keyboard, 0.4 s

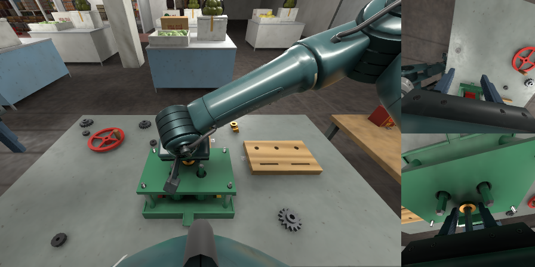R -36 346 285, 1 90 44, -100 1 -1, 46. L -381 231 185, -1 100 0, -2 0 100, 60. Base. Head 0 41. Camera 1308, 0 66 75, 100 0 0

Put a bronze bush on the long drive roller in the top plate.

R> r22 w1
